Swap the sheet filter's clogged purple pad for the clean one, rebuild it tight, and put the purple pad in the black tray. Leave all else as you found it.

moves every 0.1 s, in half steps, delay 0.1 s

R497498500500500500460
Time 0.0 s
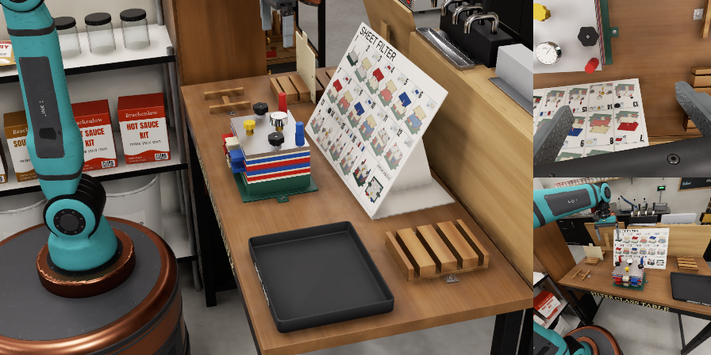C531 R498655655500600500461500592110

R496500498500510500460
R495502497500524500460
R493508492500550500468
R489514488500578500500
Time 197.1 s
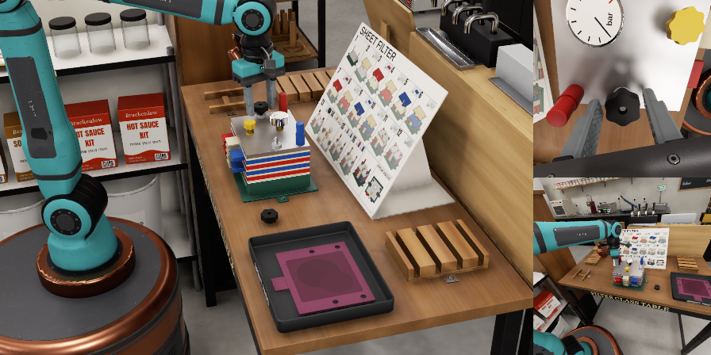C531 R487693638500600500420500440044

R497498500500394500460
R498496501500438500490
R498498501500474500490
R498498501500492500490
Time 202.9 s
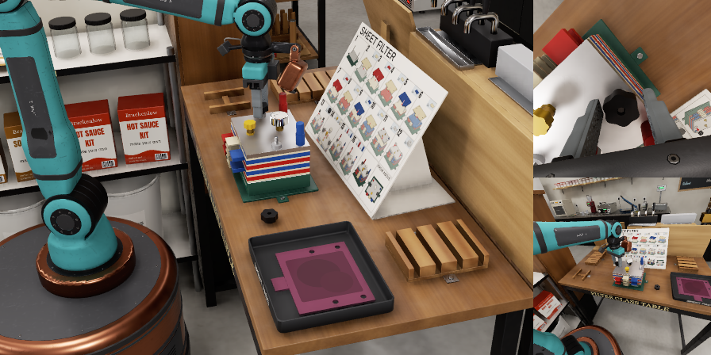C531 R487693638500600500513500599044

R498498501499358498500
R498498501500358500500
R498498501500356500500
R497498500500356500500
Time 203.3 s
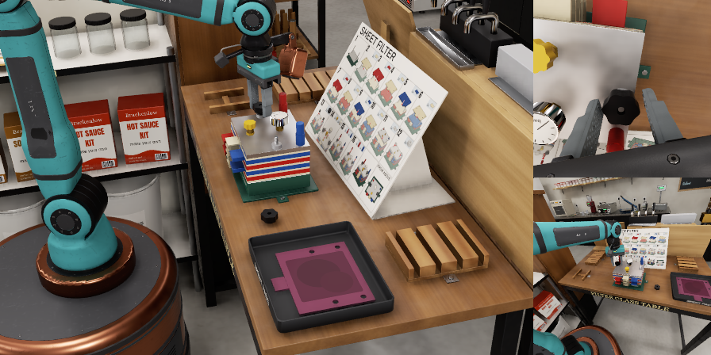C531 R487693638500600500437501578044

R497498500500358500500
R497498500500358500500
R497498500500358500500
R498498501500358500500
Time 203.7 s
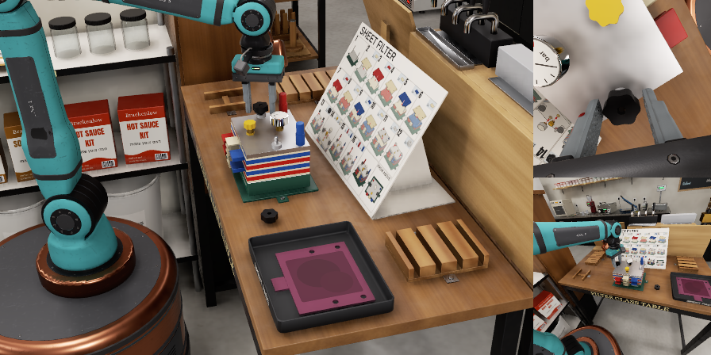C531 R487693638500600500400500507044

R498498501500358500500
R500498500500356500500
R499498498498360501460
R497496500498394501460
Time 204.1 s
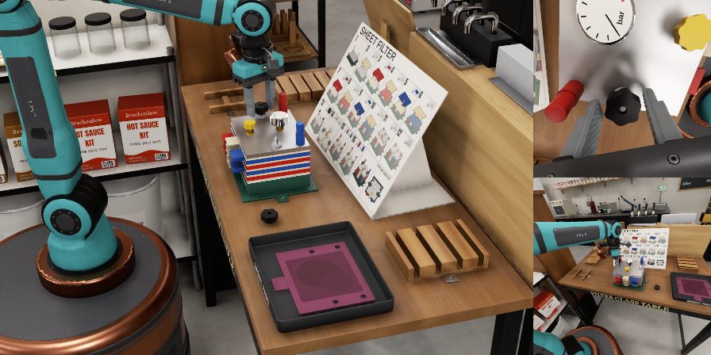C531 R487693638500600500426501432044

R497496500500438500464
hold
hold
hold
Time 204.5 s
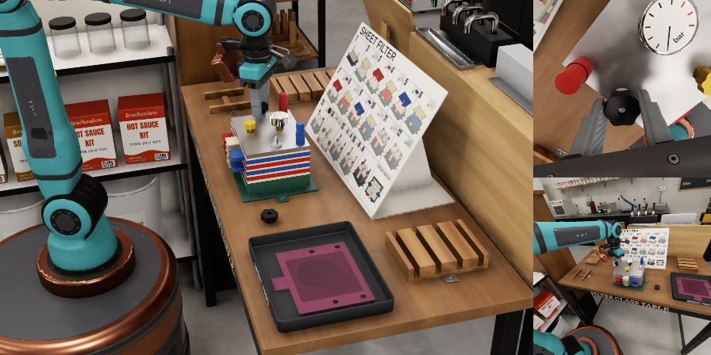C531 R487693638500600500465500406034

hold
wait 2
R498496501500546500500
R498496501500592500500
R498498501500626500500
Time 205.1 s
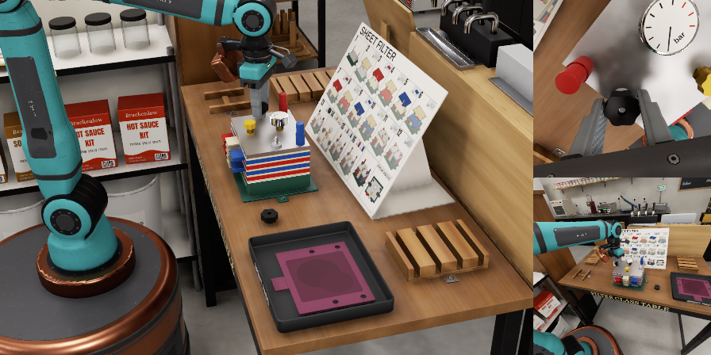C531 R487693638500600500461500408034

R498498501500638500500
R498498501500642500500
R498498501500644500500
R498498501500644500500
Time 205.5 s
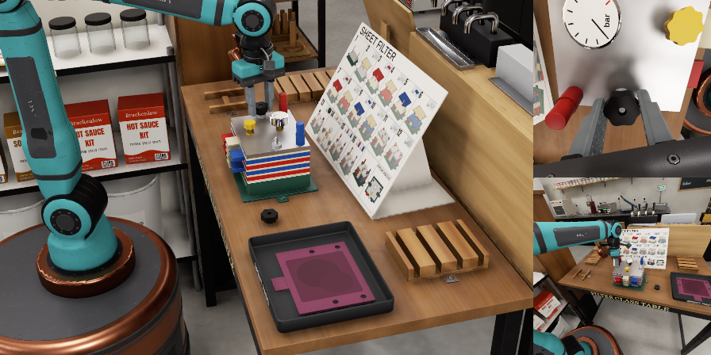C531 R487693638500600500409500459034

R498498501500644500500
R498498501500642500500
R498498501500642500500
R498498501500642500500
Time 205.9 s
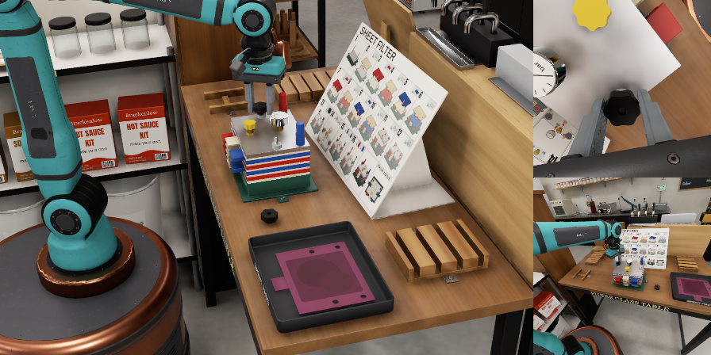C531 R487693638500600500408500538034

R498498501502644499500
R498498501502644499500
R498498501502644499500
R498498501502642499500
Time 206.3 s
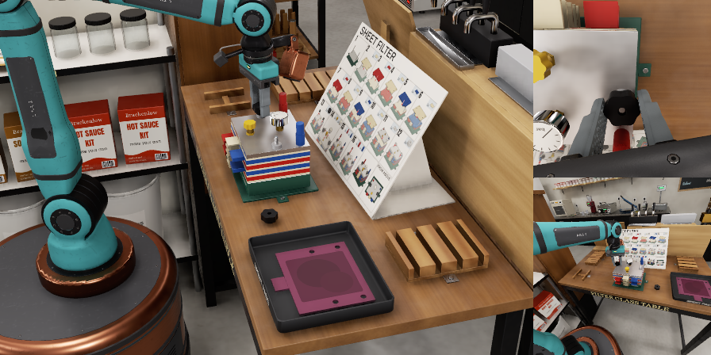C531 R487693638500600500465500594034

R498498501502642499500
R498498501502642499500
R498498501502644499500
R498498501502644499500
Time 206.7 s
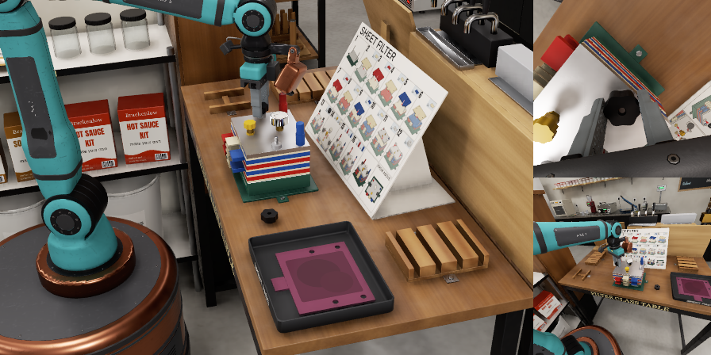C531 R487693638500600500544501590034

R498498501502644499500
R498498501502642499500
R498498501502642499500
R498498501502642499500
